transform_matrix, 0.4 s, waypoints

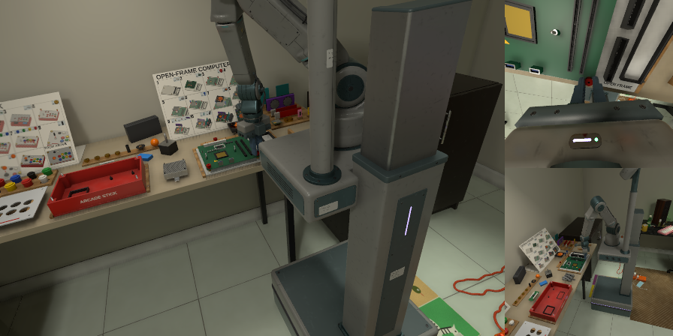R 301 197 43, 0 -1 -100, 28 -96 1, 14. Base. Camera -582 491 544, 82 -25 -52, -35 -93 -11
matrix: 0.960 0.279 0.001 0.301 0.279 -0.960 -0.006 0.197 -0.001 0.006 -1.000 0.043; gripper: 0.014
base: 0.000 0.000 0.000

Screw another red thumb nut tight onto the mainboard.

matrix: 0.958 0.287 0.001 0.302 0.287 -0.958 -0.008 0.196 -0.001 0.008 -1.000 0.043; gripper: 0.026
